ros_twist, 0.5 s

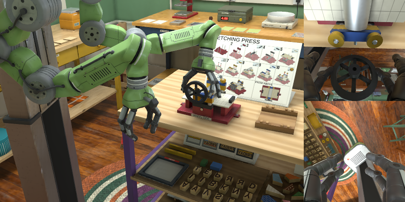R 342 -192 196, 0 0 -100, -65 -76 0, 48, tips 18 -32 146, 18 32 147, -18 32 146, -18 -32 147. L 473 235 142, -13 -39 -91, 95 -32 0, 126, tips 19 84 141, 18 -80 142, -18 -53 146, -18 54 146. Base. Camera 594 -1029 715, -22 87 -43, 97 23 -4

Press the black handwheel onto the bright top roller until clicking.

right_twist: {linear: {x: 0.000, y: 0.000, z: 0.000}, angular: {x: 0.00, y: 0.00, z: 0.00}}
right_gripper: {position: 0.048}
right_thumb: {thumb_x: 0.000, thumb_y: 0.000, thumb_z: 0.000}
right_index: {index_x: 0.000, index_y: 0.000, index_z: 0.000}
right_middle: {middle_x: 0.000, middle_y: 0.000, middle_z: 0.000}
right_ring: {ring_x: 0.000, ring_y: 0.000, ring_z: 0.000}
left_twist: {linear: {x: 0.008, y: 0.019, z: -0.099}, angular: {x: -0.02, y: 0.01, z: 0.00}}
left_gripper: {position: 0.126}
left_thumb: {thumb_x: 0.000, thumb_y: 0.000, thumb_z: 0.000}
left_index: {index_x: 0.000, index_y: 0.000, index_z: 0.000}
left_middle: {middle_x: 0.000, middle_y: 0.000, middle_z: 0.000}
left_ring: {ring_x: 0.000, ring_y: 0.000, ring_z: 0.000}
cmd_vel: {linear: {x: 0.000, y: 0.000}, angular: {z: 0.000}}
